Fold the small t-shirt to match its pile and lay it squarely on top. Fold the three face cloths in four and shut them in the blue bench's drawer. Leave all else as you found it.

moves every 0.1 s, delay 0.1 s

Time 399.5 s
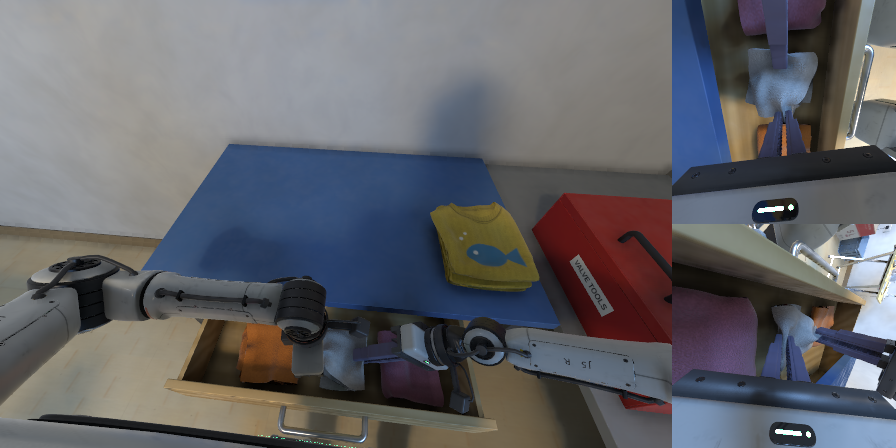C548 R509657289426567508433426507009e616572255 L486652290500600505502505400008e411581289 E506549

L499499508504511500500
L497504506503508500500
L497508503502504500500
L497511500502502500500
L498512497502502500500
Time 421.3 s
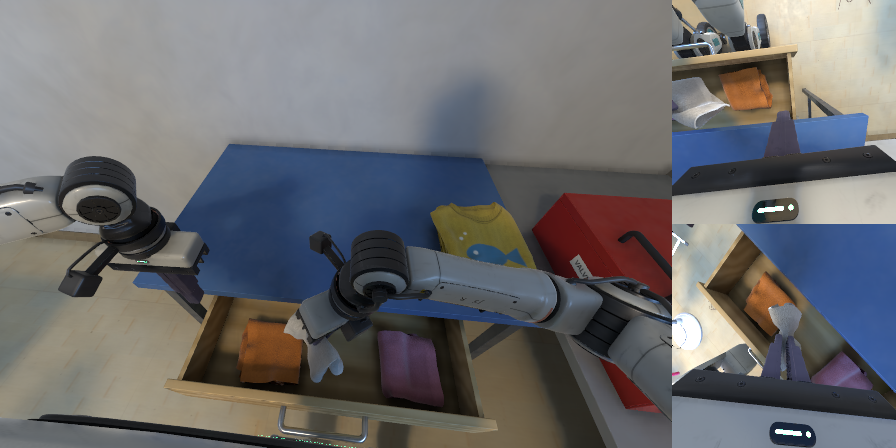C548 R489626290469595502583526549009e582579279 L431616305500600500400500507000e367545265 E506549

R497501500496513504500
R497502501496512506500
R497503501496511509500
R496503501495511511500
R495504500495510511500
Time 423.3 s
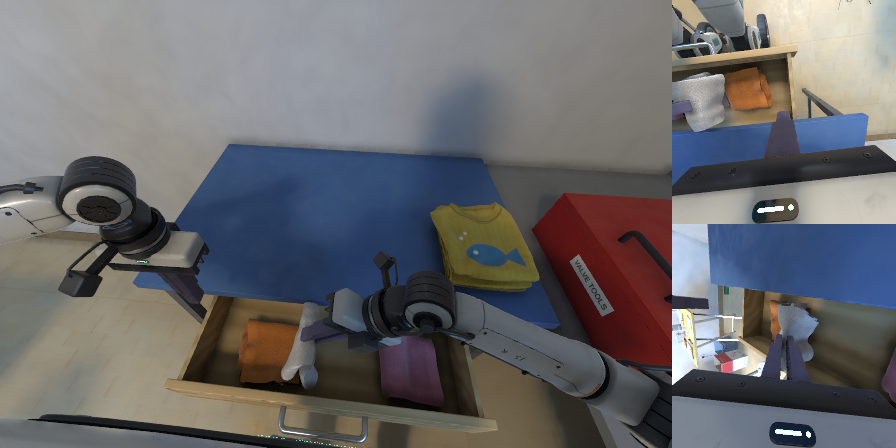C548 R483631291434575507574567493009e596593256 L431616305500600500400500507000e367545265 E506549

hold
hold
hold
hold
hold
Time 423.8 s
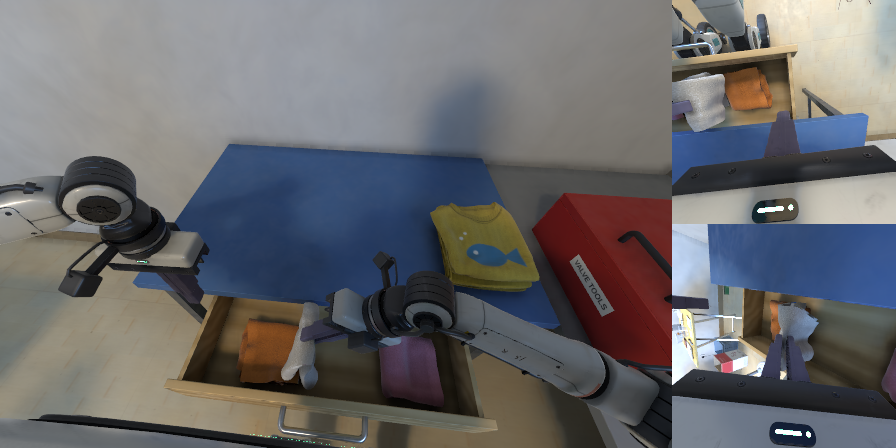C548 R483631291434575507574567493009e596593256 L431616305500600500400500507000e367545265 E506549

R499501500
R496503500500501501500
R493506500500501502500
R493508501
R496509502500500501500
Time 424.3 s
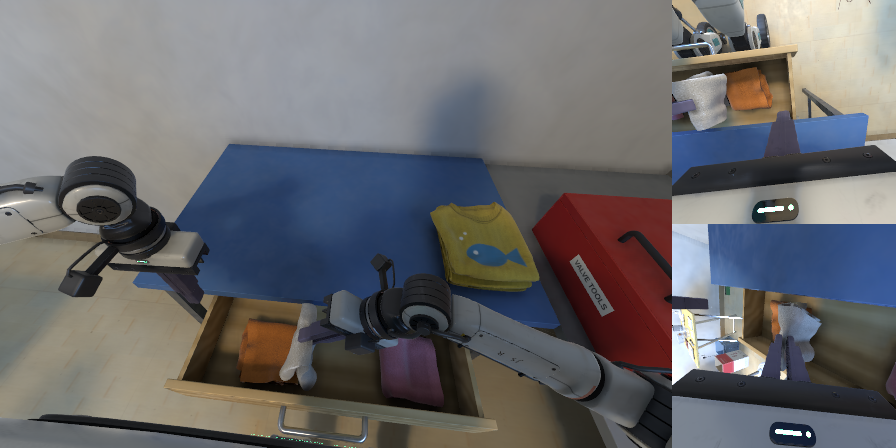C548 R482632291433574507573567492009e594594256 L431616305500600500400500507000e367545265 E506549

R499509501500500502500
R502509500500500503500
R506508499
R509506499500500502500
R511505499
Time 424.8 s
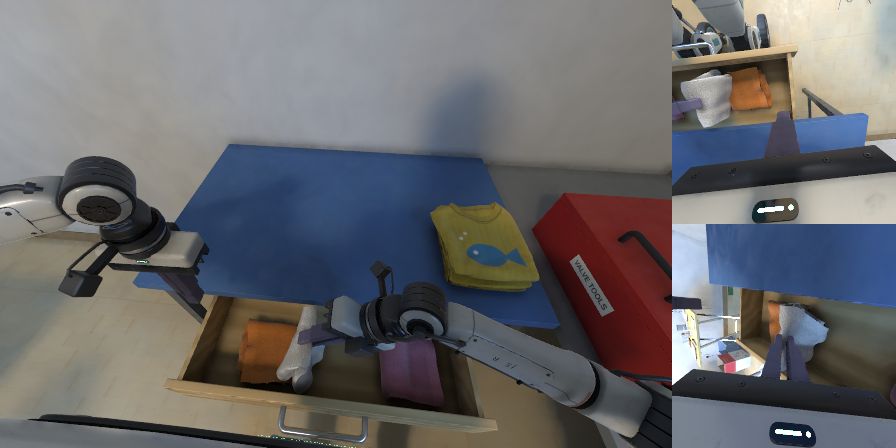C548 R482637292431572507572569493009e595595253 L431616305500600500400500507000e367545265 E506549

R513506499
R514506499500500501500
R515506498500500502500
R515506498
R515507498500500502500e514493493
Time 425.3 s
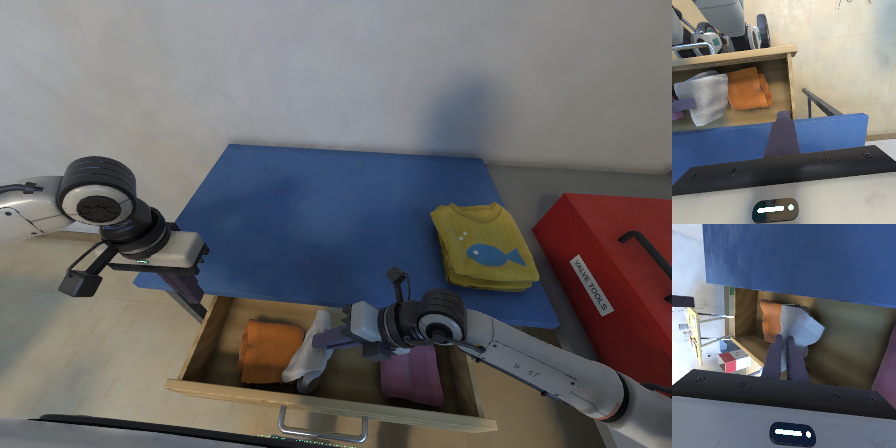C548 R489640291429570507570571493009e602593248 L431616305500600500400500507000e367545265 E506549

R516509499
R516510499
R515510498500500501500
R515511498
R515512499500501501500
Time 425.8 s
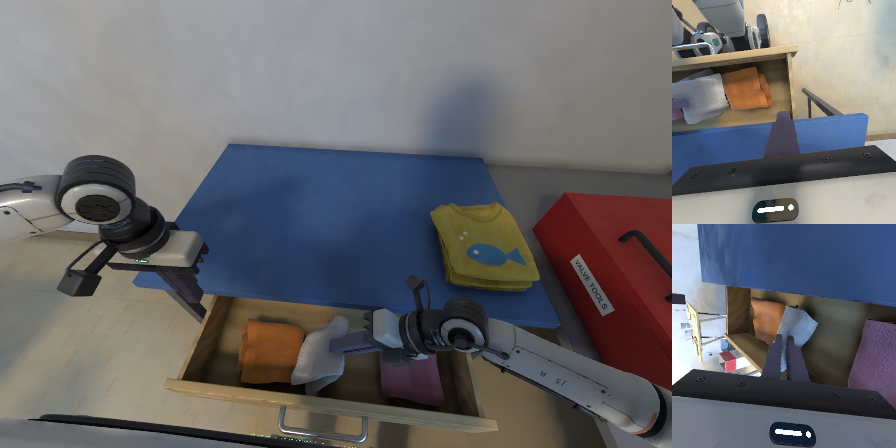C548 R497645290428569507569572493009e608589244 L431616305500600500400500507000e367545265 E506549

R514512499
R513512499
R512512499
R511512498
R510511498
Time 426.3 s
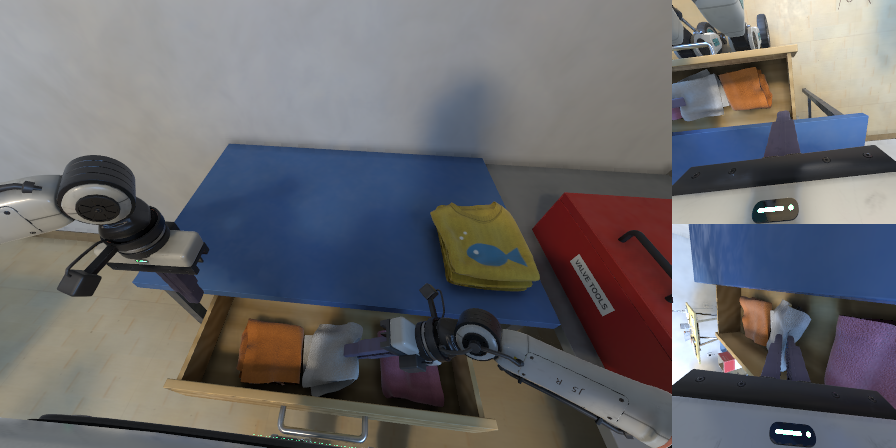C548 R505651289427568508568573493009e612587240 L431616305500600500400500507000e367545265 E506549

R509511499
R508510500
R505506500
R502502500
hold
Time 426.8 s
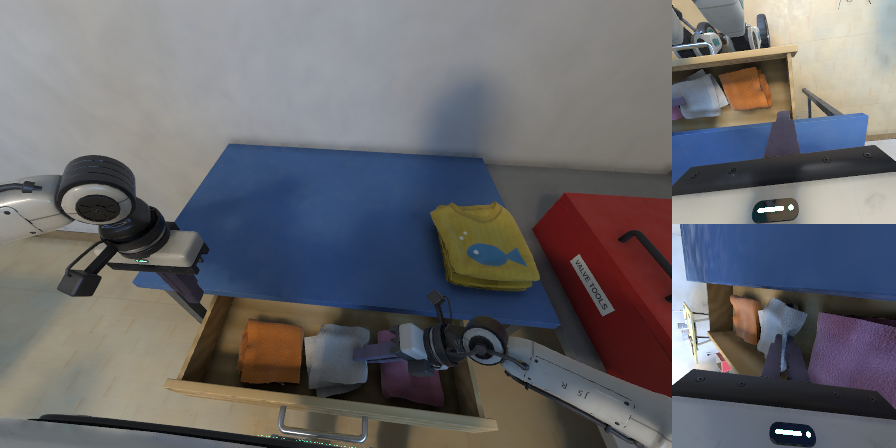C548 R509656289427568508568573493009e613587238 L431616305500600500400500507000e367545265 E506549

hold
R499503500
R499505500
R499506499
R499505500500500500510
R498501500500500500509
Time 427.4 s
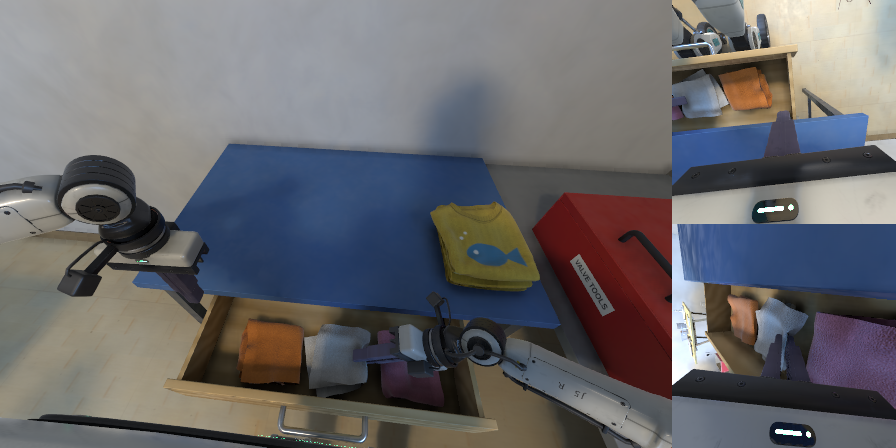C548 R509659289428569508568573493009e612588238 L431616305500600500400500507000e367545265 E506549

R497497500500500500518
R496496500
R496496501500500501521
R496496501
R497497501
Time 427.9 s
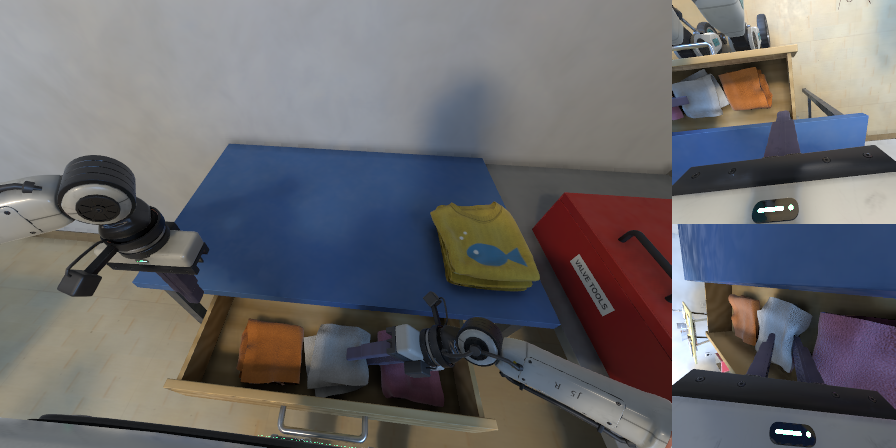C548 R507658289427568508568573493034e612588238 L431616305500600500400500507000e367545265 E506549

R498498500
hold
hold
hold
R505499499500500499500
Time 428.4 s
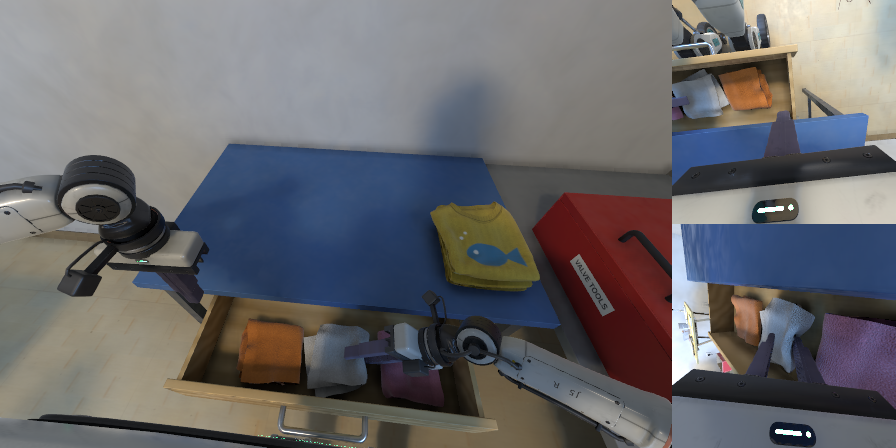C548 R507657289427568508568573493034e611588238 L431616305500600500400500507000e367545265 E506549

R509497499500500498500
R511495499500500497500
R510493499
R509493500499500498500
R508492499499500497500
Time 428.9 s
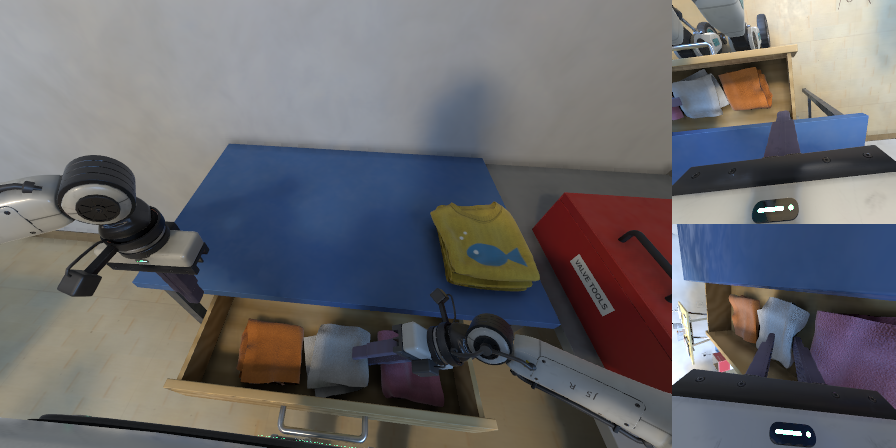C548 R511654288430571508570571493034e614585238 L431616305500600500400500507000e367545265 E506549

R508491499499500496500
R508490499500499494500
R506489500499499493500
R504488500499500493500
R502487501499500490500
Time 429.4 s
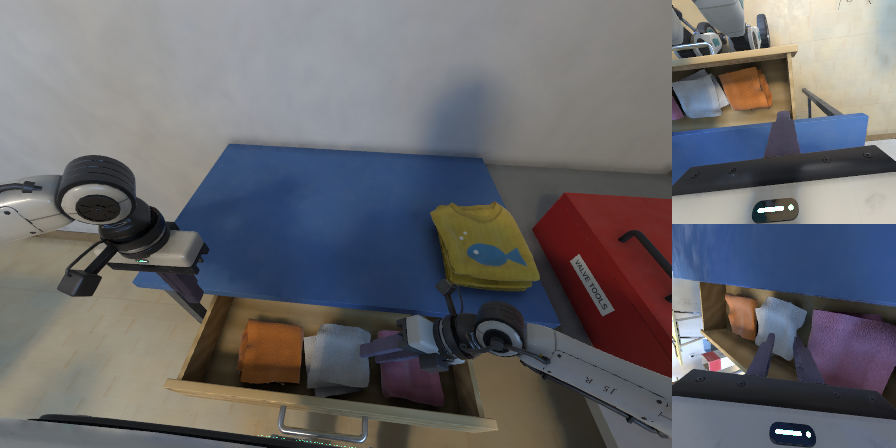C548 R515649288437577506577563492034e616582239 L431616305499600500400499507000e367545265 E506549

R500487503499500488500
R497488505498500487500
R494491505498500486500e481503531
R491494507501499486500
R489497509503499487497
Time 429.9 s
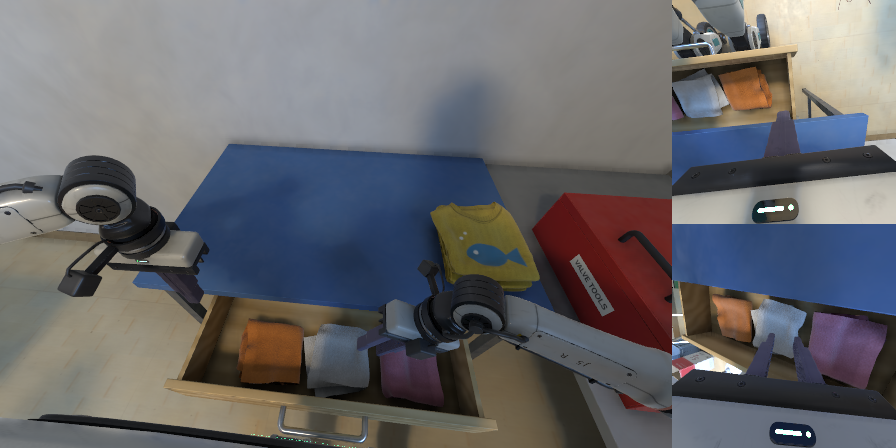C548 R514643290457590505590543491034e611583250 L431616305499600500400499507000e367545265 E506549

R488499510503499487497
R486500511503498487500
R486502511504498488500
R486503511504498488500
R487504510504498490500
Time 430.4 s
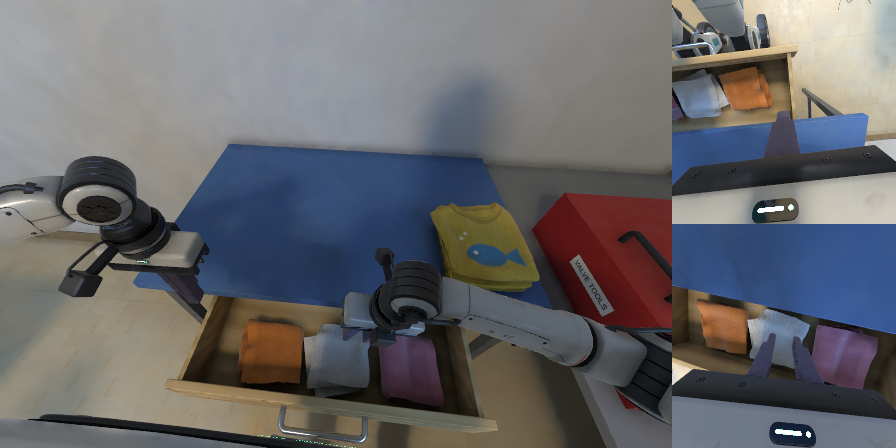C548 R507643296479597510598521496031e594586266 L431616305499600500400499507000e367545265 E506549

R488504509503498491500
R489505508503497492500
R489506508503497493500
R489507508503497493500
R490506507503497493500
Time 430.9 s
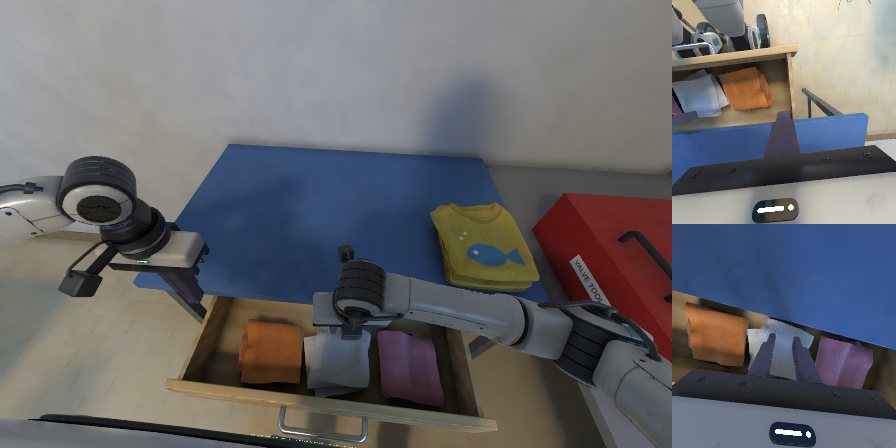C548 R500646301494599515600505501031e579586275 L431616305499600500400499507000e367545265 E506549

R494503504
R498501501501499499500
hold
hold
R497507504500501500500
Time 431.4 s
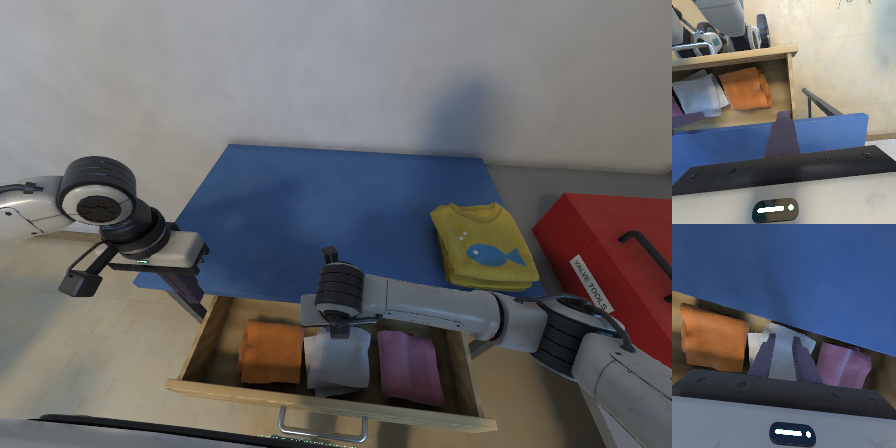C548 R498647302499599517600500504031e572586277 L431616305499600500400499507000e367545265 E506549

R495514507500502500500
R494517508500503500500
R495517507500503500500
R495516507500502500500
R496514507500502500500
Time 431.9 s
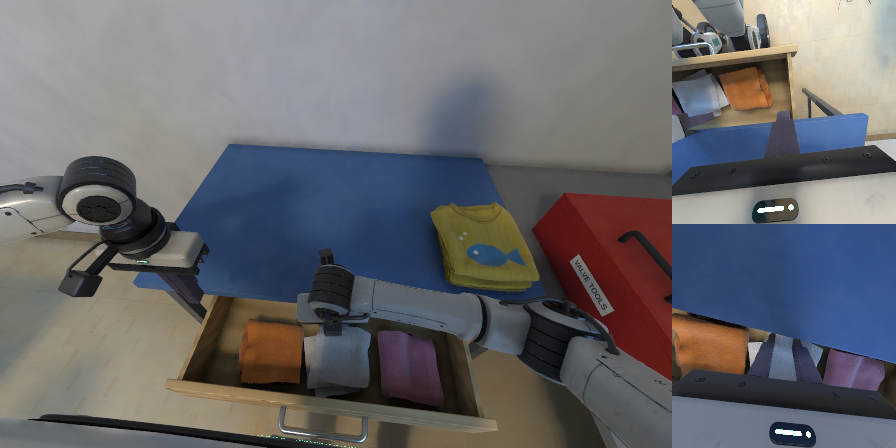C548 R496656306501599517600499500031e568588276 L431616305499600500400499507000e367545265 E506549

R497513506501502501500
R498512505501502501500
R499511503
R499510502
R500508501500500500497
